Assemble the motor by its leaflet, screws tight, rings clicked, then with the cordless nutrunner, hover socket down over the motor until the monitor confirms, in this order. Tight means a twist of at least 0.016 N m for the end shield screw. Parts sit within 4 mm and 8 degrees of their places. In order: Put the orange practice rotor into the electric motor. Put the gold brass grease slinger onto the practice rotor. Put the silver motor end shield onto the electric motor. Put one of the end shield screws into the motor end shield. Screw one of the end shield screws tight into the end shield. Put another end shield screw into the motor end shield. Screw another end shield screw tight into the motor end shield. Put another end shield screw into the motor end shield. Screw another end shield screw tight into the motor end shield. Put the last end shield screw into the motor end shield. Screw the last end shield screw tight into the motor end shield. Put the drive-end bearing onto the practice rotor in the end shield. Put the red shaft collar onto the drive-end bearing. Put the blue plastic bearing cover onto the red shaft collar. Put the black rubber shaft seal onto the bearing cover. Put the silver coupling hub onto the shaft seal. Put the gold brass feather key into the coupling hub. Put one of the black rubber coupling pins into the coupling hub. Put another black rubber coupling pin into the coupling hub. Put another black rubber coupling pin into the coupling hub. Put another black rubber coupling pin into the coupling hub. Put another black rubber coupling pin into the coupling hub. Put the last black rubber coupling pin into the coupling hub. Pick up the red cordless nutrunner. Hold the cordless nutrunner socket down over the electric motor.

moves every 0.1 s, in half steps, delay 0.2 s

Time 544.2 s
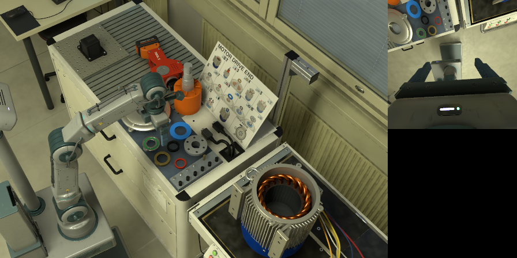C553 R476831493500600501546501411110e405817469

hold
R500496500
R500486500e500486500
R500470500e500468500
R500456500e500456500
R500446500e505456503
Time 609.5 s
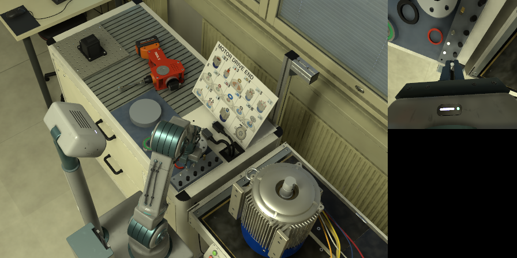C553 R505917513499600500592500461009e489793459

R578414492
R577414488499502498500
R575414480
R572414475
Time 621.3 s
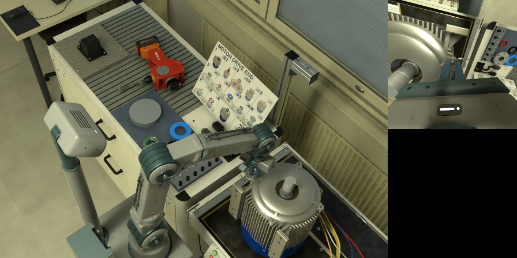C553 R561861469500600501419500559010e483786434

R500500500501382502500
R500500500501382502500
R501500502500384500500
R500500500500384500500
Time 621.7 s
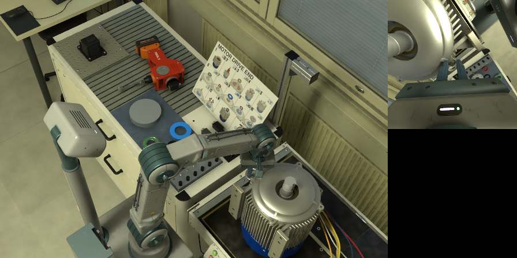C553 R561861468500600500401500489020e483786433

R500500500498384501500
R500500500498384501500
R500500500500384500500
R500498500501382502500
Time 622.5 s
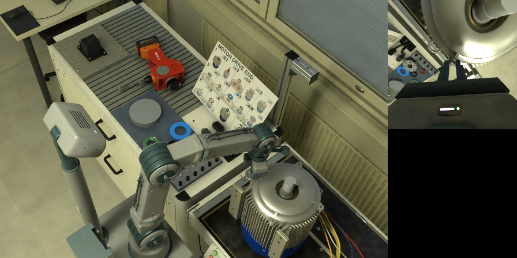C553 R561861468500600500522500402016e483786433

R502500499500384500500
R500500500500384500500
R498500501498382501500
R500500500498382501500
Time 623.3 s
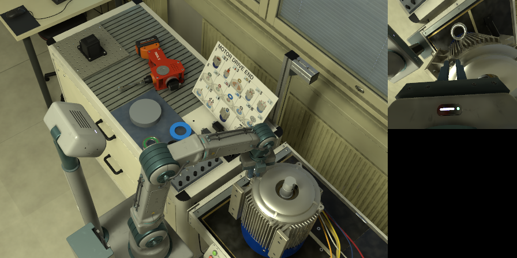C553 R561861468500600500595500531016e483786433

R500500500500398500484
R500500500500476500500
R500498500500560500500
R499500498500608500500
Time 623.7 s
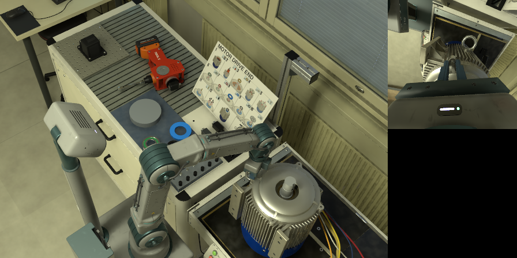C553 R561861468500600500544500590014e483786433

R499500498500618500500
R499500498500618500500
R499500498500616500500
R499500498500616500500
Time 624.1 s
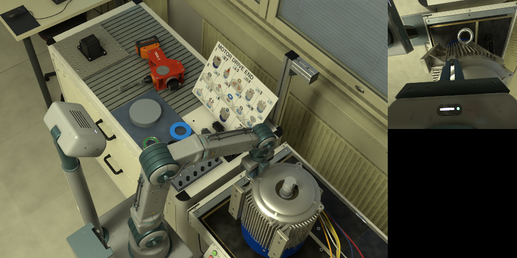C553 R561861469500600500586500550009e483786433

R499500498500616500500
R499500498500618500500
R499500498500618500500
R499500498500616500500
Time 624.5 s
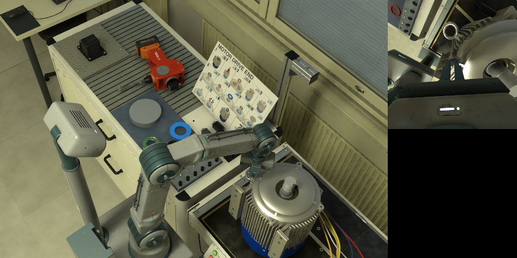C553 R561861469500600500595500470009e483786433

R499500498500616500500
R499500498500616500500
R499500498499618498500
R499500498499618498500
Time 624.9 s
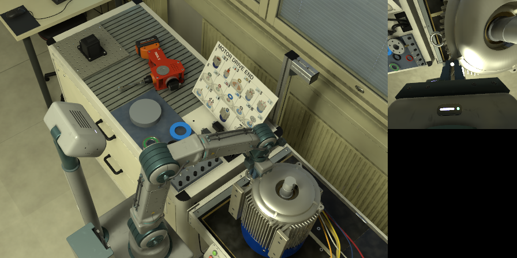C553 R561861469500600500541501409009e483786433

R499500498500616500500
R499500498500616500500
R499500498500616500500
R499500498500618500500
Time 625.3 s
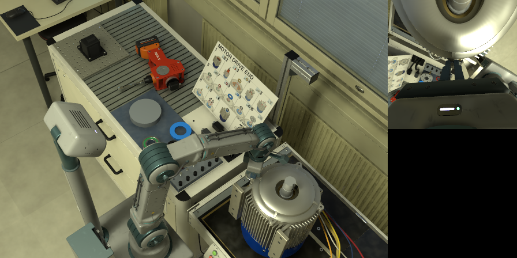C553 R561861469500600501460500408009e483786433

R499500498500618500500
R499500498500616500500
R499500498500616500500
R499500498500616500500
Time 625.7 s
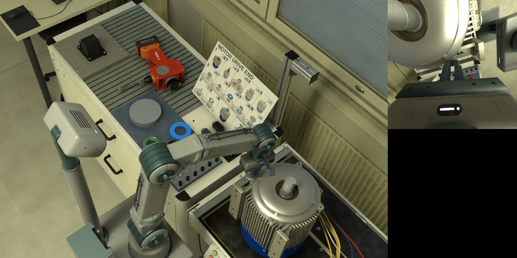C553 R561861469500600501405500469009e483786434

R499500498498610501500
R499500498498570501500
R499500498500528500500
hold
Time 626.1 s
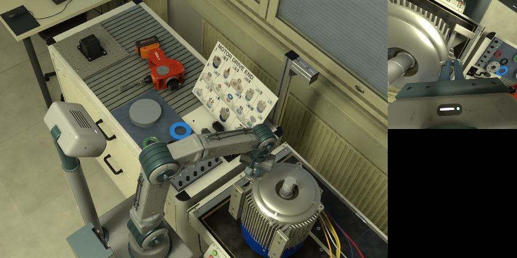C553 R561861469500600501412500548009e483786434

hold
R499498498498454501510
R499498498498406501507
R499500498500384500500
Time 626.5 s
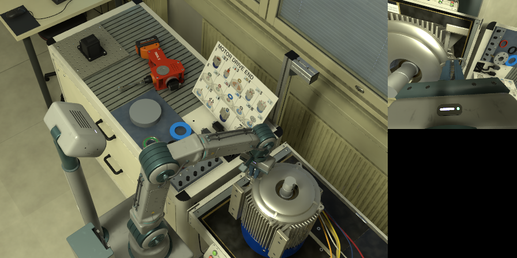C553 R561861469500600501419499558009e483786434

R500500500500384500500
R500500500500384500500
R500500500500382500500
R500500500500382500500
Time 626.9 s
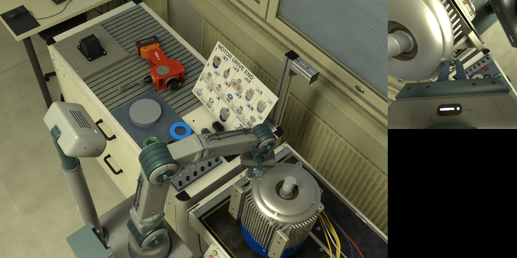C553 R561861468500600500401500489016e483786434

R500500500500384500500
R500500500499384502500
R500500500499384502500
R501500502500384500500
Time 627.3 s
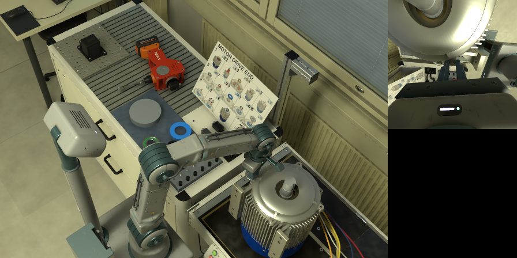C553 R561861468500600500442501419016e482786433

R500500500500384500500
R500500500500382500500
R500500500500382500500
R500500500500384500500
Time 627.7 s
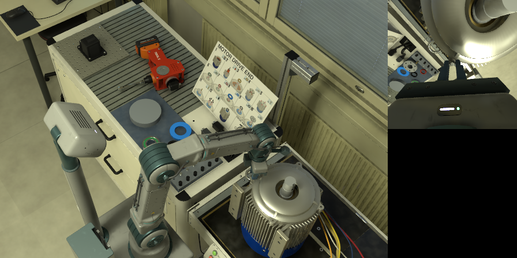C553 R561861468500600500521500402016e483786433

R500498500498384501500
R500500500498384501500
R500500500500384500500
R499500498501384502500
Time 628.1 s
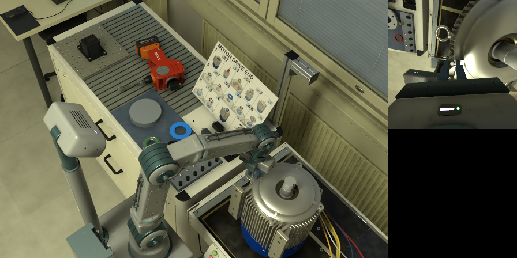C553 R561861468500600500587500450016e483786433

R500500500500382500500
R501500502500382500500
R500500500500384500500
R499500498500384500500
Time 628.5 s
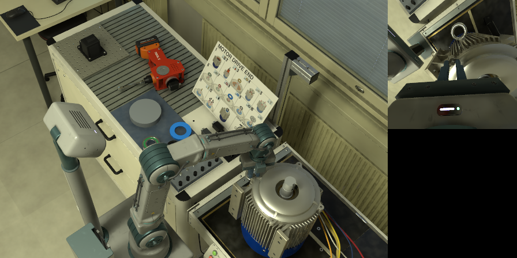C553 R561861468500600500595500531016e483786433

R499500498500398500484
R500500500500476500500
R499500498498562501500
R499500498500608500500
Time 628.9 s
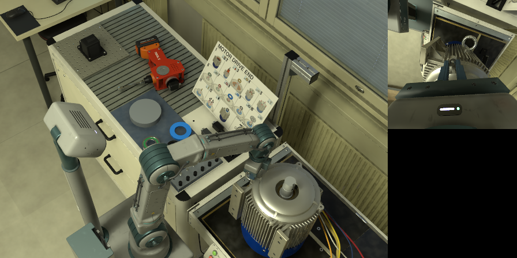C553 R561861469500600500543499590010e483786433

R499500498500618500500
R499500498500618500500
R499500498500616500500
R499500498500616500500
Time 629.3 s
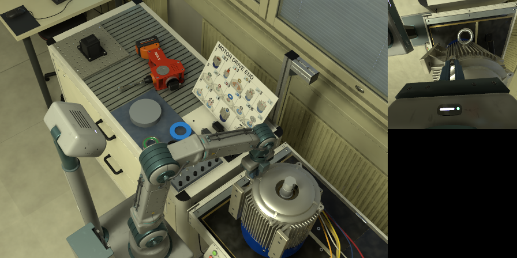C553 R561861469500600500586500550010e483786433

R499500498500616500500
R499500498500618500500
R499500498500618500500
R499500498500616500500
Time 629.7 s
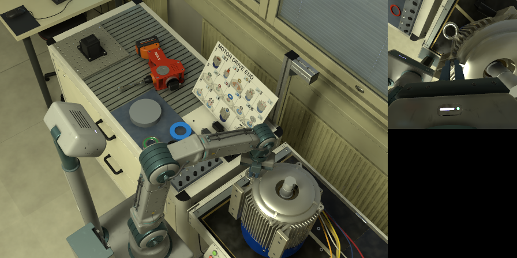C553 R561861469500600500595500470010e483786433

R499500498498616501500
R499500498498616501500
R499500498500618500500
R499500498499618498500
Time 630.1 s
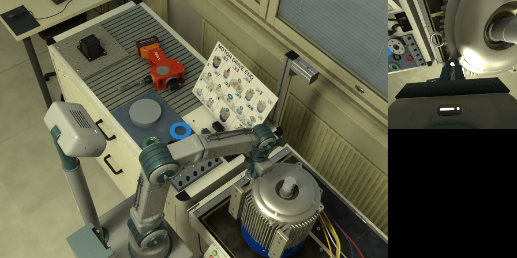C553 R561861469500600500541500409010e483786433

R499500498499616498500
R499500498500616500500
R499500498500616500500
R499500498500618500500
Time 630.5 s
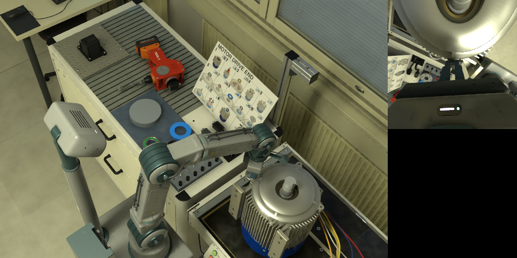C553 R561861469500600500460500408010e483786433

R499500498500618500500
R499500498500616500500
R499500498498616501500
R499500498500616500500
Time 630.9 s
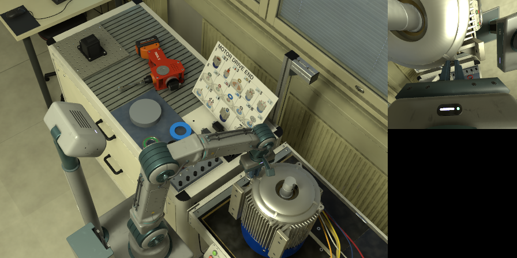C553 R561861469500600501405500469010e483786434

R499500498500610500500
R499500498500570500500
R499498498498528501500
hold
